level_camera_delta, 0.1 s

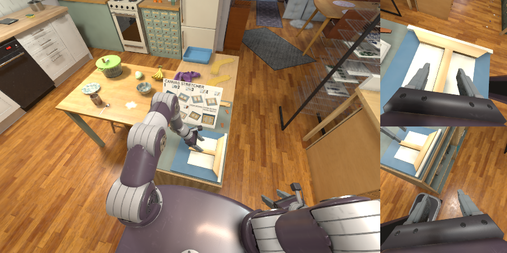R 358 715 143, -16 82 55, 96 -1 29, 66. L 68 828 462, 63 77 -9, -14 0 -99, 66. Base. Camera 928, 0 81 59, 100 0 0

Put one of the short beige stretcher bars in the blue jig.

R499500500500500500500 L467497511499482501500 B500500500
